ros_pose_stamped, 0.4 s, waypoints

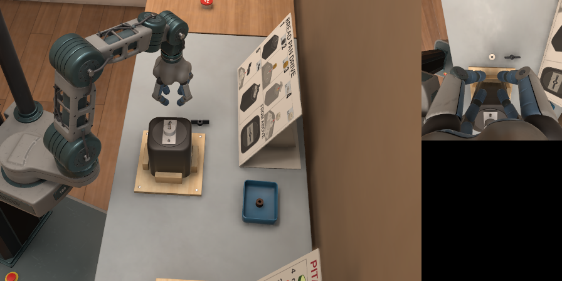R 354 346 168, 0 -1 -100, 93 -37 0, 40, tips 0 -30 157, 30 0 157, 0 30 157, -30 0 157. Base. Camera 860 -593 1360, -22 56 -80, 91 41 3
pose: {position: {x: 0.3543, y: 0.3462, z: 0.1682}, orientation: {x: 0.828, y: 0.561, z: -0.003, w: 0.004}}
gripper: {position: 0.0404}
thumb: {thumb_x: 0.0000, thumb_y: -0.0299, thumb_z: 0.1571}
index: {index_x: 0.0295, index_y: 0.0000, index_z: 0.1572}
middle: {middle_x: 0.0000, middle_y: 0.0295, middle_z: 0.1571}
ring: {ring_x: -0.0297, ring_y: 0.0000, ring_z: 0.1573}
base: {forward: 0.0000, left: 0.0000, turn_left: 0.000}

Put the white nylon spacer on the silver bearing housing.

pose: {position: {x: 0.3427, y: 0.3739, z: 0.0715}, orientation: {x: 0.828, y: 0.561, z: 0.000, w: 0.001}}
gripper: {position: 0.0408}
thumb: {thumb_x: 0.0000, thumb_y: -0.0291, thumb_z: 0.1573}
index: {index_x: 0.0293, index_y: 0.0000, index_z: 0.1571}
middle: {middle_x: 0.0000, middle_y: 0.0293, middle_z: 0.1570}
ring: {ring_x: -0.0289, ring_y: 0.0000, ring_z: 0.1572}
